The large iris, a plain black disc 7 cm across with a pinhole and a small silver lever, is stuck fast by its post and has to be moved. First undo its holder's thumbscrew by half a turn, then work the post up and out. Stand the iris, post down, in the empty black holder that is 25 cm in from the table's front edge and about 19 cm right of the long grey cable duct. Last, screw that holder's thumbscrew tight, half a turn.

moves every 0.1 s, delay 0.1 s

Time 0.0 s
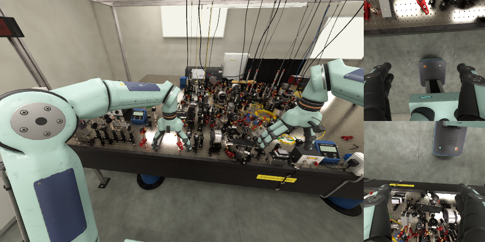C535 R609599351500600500401500512152t500408677i515590678m485590678e597533263 L488621370500600500599500489152t500592677i515409678m485409678e437533299

hold
R498501507501503501500
R496504517504507502500
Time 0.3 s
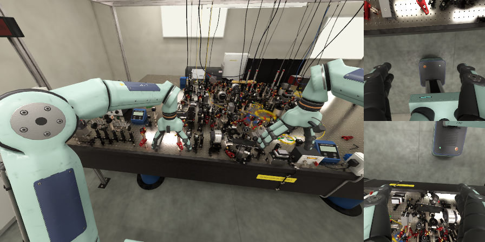C535 R609599351500600500401500512152t500408677i515590678m485590678e597533263 L488621370500600500599500489152t500592677i515409678m485409678e437533299

R493507528506510503500
R491508536508513504500
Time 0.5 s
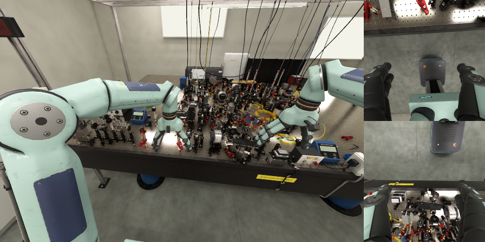C535 R608600356498600503402498518152t500408677i515590678m485590678e597533265 L488621370500600500599500489152t500592677i515409678m485409678e437533299

R491508540509515504500
R491508541509516504500
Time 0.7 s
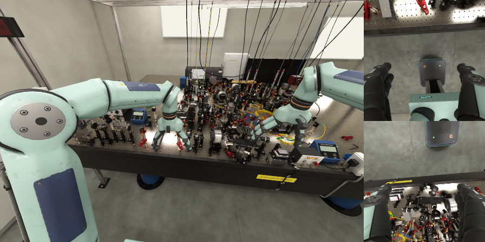C535 R606602364496600509404493528152t500408677i515590678m485590678e598534268 L488621370500600500599500489152t500592677i515409678m485409678e437533299

R492508540509516504500
R492508540510516505500
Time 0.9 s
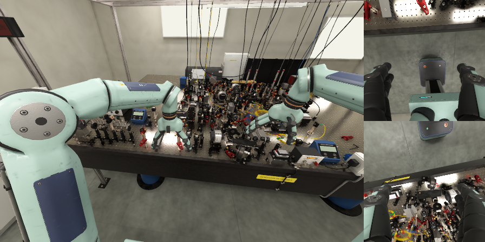C535 R604603373495599515408489538152t500408677i515590678m485590678e598536273 L488621370500600500599500489152t500592677i515409678m485409678e437533299

R493508540510516505500
R494508539510516504500
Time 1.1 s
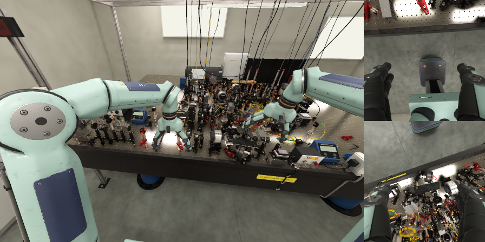C535 R602605381493597522414483548152t500408677i515590678m485590678e598537276 L488621370500600500599500489152t500592677i515409678m485409678e437533299

R494508539510516504500
R494507538510516504500
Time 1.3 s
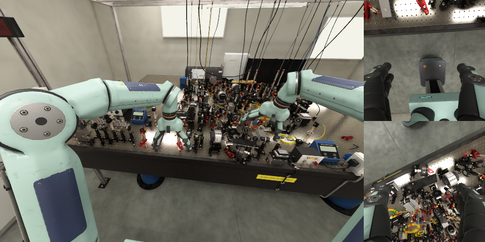C535 R601607389493596529420478556152t500408677i515590678m485590678e598538280 L488621370500600500599500489152t500592677i515409678m485409678e437533299

R495507537510517504500
R496507536510517504500
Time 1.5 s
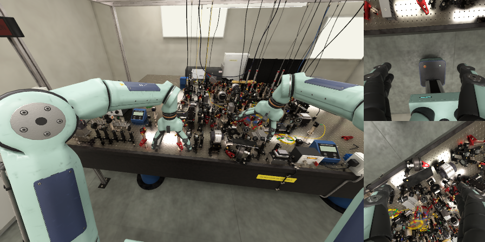C535 R600608397494593536428471564152t500408677i515590678m485590678e598539283 L488621370500600500599500489152t500592677i515409678m485409678e437533299

R496507535510516504500
R496507535510516504500
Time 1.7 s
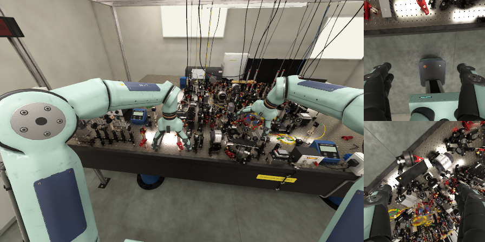C535 R599610405496591542437465570152t500408677i515590678m485590678e597540287 L488621370500600500599500489152t500592677i515409678m485409678e437533299

R496508534510516505500
R496508534510516505500
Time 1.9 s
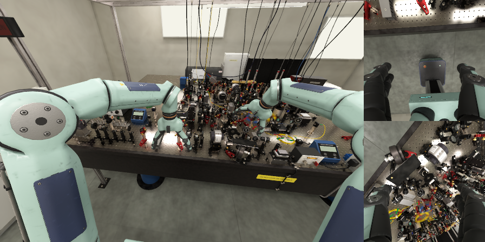C535 R598612413499588548447459574152t500408677i515590678m485590678e596542290 L488621370500600500599500489152t500592677i515409678m485409678e437533299

R497507533510516504500
R497507531510516504500
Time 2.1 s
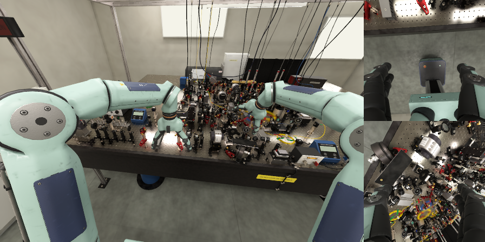C535 R597614421502584555460450577152t500408677i515590678m485590678e593544295 L488621370500600500599500489152t500592677i515409678m485409678e437533299

R497508530510516504500
R497508530510516504500
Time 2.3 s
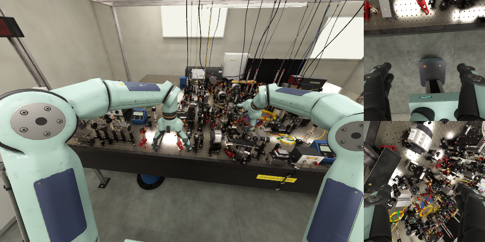C535 R597615426505581559468446578152t500408677i515590678m485590678e592544297 L488621370500600500599500489152t500592677i515409678m485409678e437533299

R497509529510516503500
R497509529510516503500
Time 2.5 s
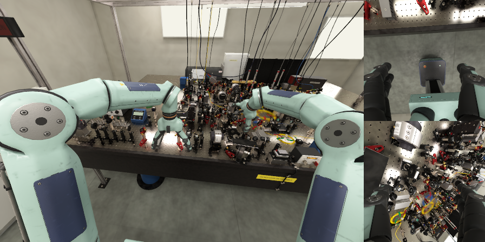C535 R596616433510577563479440577152t500408677i515590678m485590678e589546301 L488621370500600500599500489152t500592677i515409678m485409678e437533299

R497512526509515504500
R498517522507513503500
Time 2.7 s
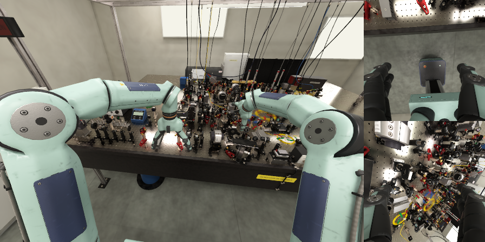C535 R596619439515573566490434575152t500408677i515590678m485590678e585547305 L488621370500600500599500489152t500592677i515409678m485409678e437533299

R499526517505509502500
R499534512503505501500
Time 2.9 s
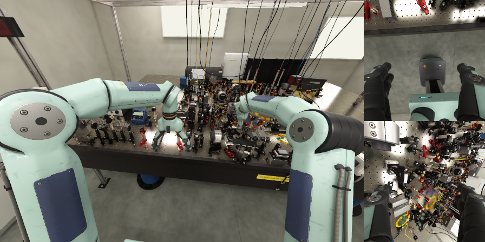C535 R595623443519571568498431573152t500408677i515590678m485590678e580549309 L488621370500600500599500489152t500592677i515409678m485409678e437533299

R500539508502502500500
R501541506
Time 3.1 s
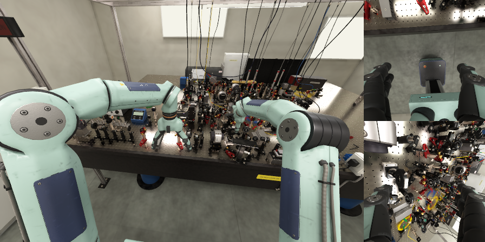C535 R595630445521570568500430571152t500408677i515590678m485590678e577552313 L488621370500600500599500489152t500592677i515409678m485409678e437533299

R501539505
R501535504
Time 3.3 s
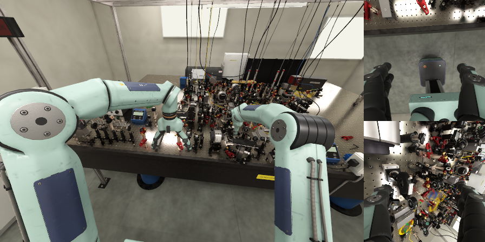C535 R596639447521569569500430571152t500408677i515590678m485590678e575555317 L488621370500600500599500489152t500592677i515409678m485409678e437533299

R500527502
R501519501
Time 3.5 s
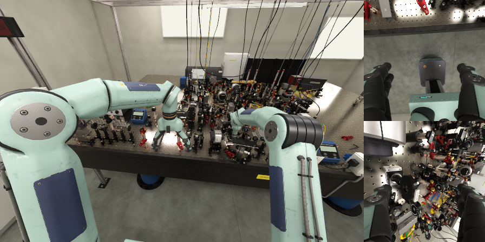C535 R596646447521569569500430571152t500408677i515590678m485590678e573557320 L488621370500600500599500489152t500592677i515409678m485409678e437533299

R500510501
R500505500
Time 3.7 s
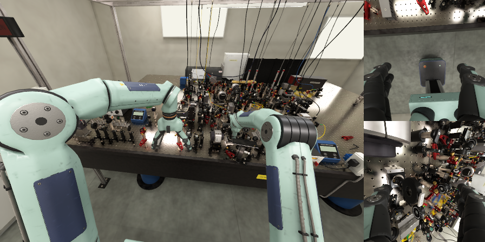C535 R596649448521569569500429571152t500408677i515590678m485590678e572559321 L488621370500600500599500489152t500592677i515409678m485409678e437533299

hold
hold
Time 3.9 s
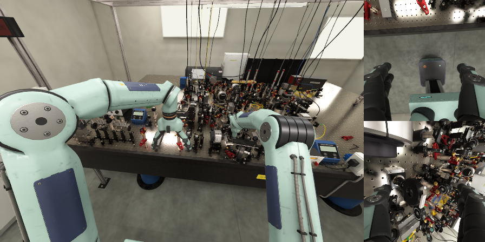C535 R596650448521569569500429571152t500408677i515590678m485590678e572560322 L488621370500600500599500489152t500592677i515409678m485409678e437533299

R500500501
R500507505
R501514509
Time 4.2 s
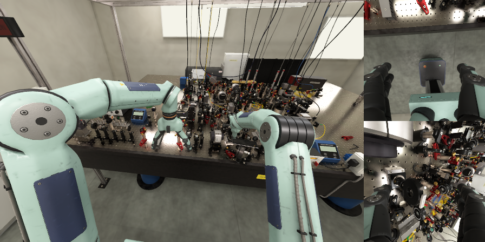C535 R596650448521569569500429571152t500408677i515590678m485590678e572560322 L488621370500600500599500489152t500592677i515409678m485409678e437533299

R500511511
R499503509
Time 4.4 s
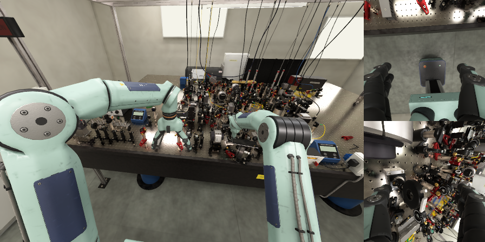C535 R596653450521569569500430571152t500408677i515590678m485590678e572562324 L488621370500600500599500489152t500592677i515409678m485409678e437533299

R499495505
R498493502
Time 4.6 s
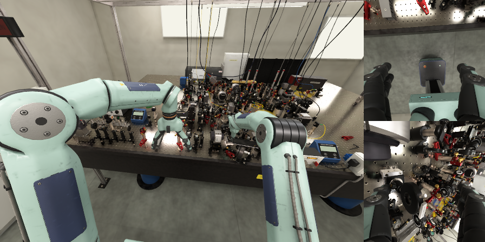C535 R596654451521570569500430571152t500407676i515590678m485590678e572564325 L488621370500600500599500489152t500592677i515409678m485409678e437533299

R499493501
R499493501t500504502
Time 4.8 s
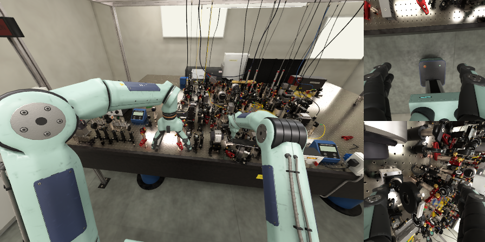C535 R596653452521570569500430571152t500405675i515590678m485590678e572564326 L488621370500600500599500489152t500592677i515409678m485409678e437533299

R498493501
R497493501t500506502
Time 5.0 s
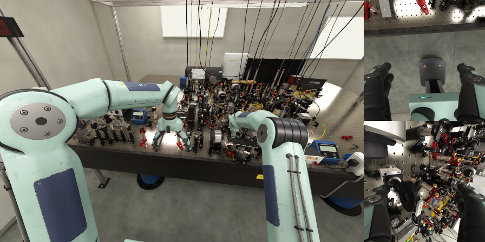C535 R596652452521570569499430571152t500405675i515590678m485590678e573564325 L488621370500600500599500489152t500592677i515409678m485409678e437533299

R496493501t500506503
R494493501t500507503
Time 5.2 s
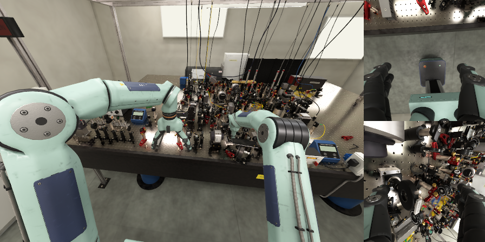C535 R596651452521570569499430571152t500405675i515590678m485590678e573563325 L487621370500600500599500489152t500592677i515409678m485409678e437533299

R493494502t500507503
R492495502
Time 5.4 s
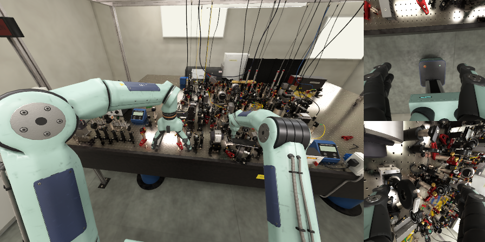C535 R595650452521570569499430571152t500406676i515590678m485590678e573563324 L487621370500600500599500489152t500592677i515409678m485409678e437533299

R491497503t500507503
R491498504
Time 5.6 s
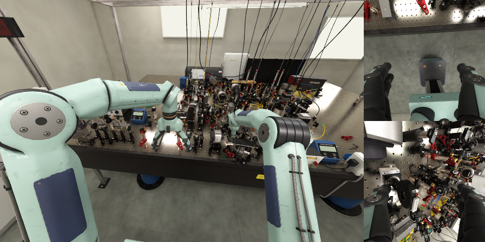C535 R595649452521570568499430572152t500407676i515590678m485590678e572562324 L487621370500600500599500489152t500592677i515409678m485409678e437533299

R492501504t500506502
R492502504
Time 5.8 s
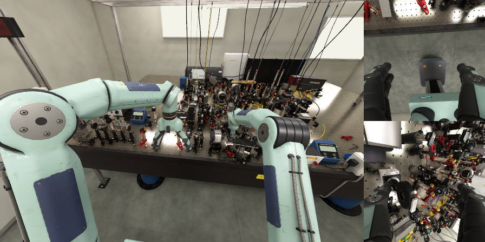C535 R593648452521570568499430572152t500408677i515590678m485590678e572562324 L488621370500600500599500489152t500592677i515409678m485409678e437533300

R492499502
R495495498
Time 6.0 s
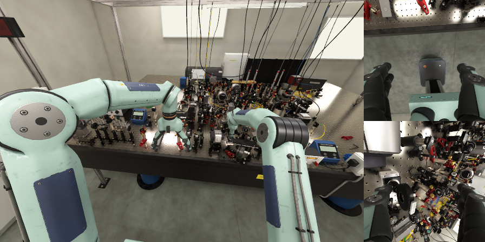C535 R591648452521570568499431572152t500411678i515590678m485590678e571562325 L488621370500600500599500489152t500592677i515409678m485409678e437533299

R503495493t500501500
R510499489t500496499 L500499499
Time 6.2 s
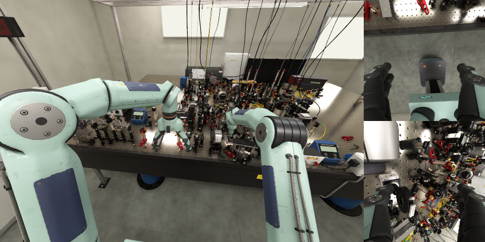C535 R591647452521570569500430571152t500413678i515590678m485590678e570561323 L488621370500600500599500489152t500592677i515409678m485409678e437533299

R515507489
R513512491t500496499 L500500500
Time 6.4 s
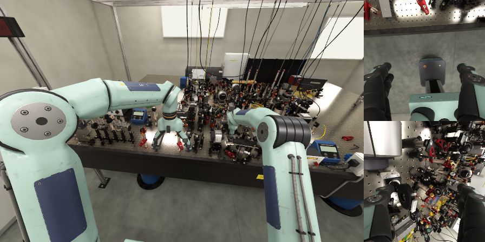C535 R592647450521569569500430571152t500413678i515590678m485590678e571560322 L488621370500600500599500488152t500592677i515409678m485409678e437533299

R507509495t500498499
hold
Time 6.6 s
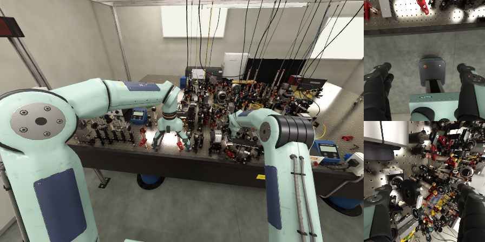C535 R596650448521569569500430571152t500409677i515590678m485590678e572560322 L488621370500600500599500489152t500592677i515409678m485409678e437533299

hold
hold
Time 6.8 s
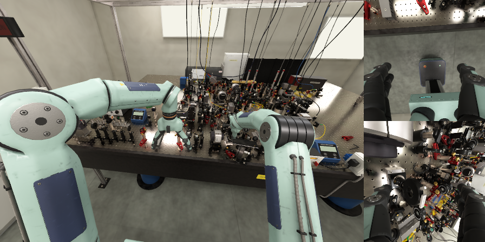C535 R596650448521569569500429571152t500408677i515590678m485590678e572560322 L488621370500600500599500489152t500592677i515409678m485409678e437533299

L500500500
hold
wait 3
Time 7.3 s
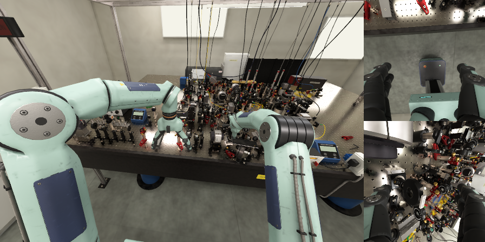C535 R595650448521569569500429571152t500408676i515590678m485590678e572560322 L488621370500600500599500489152t500592677i515409678m485409678e437533299

R501508505
R501514510 L500500500
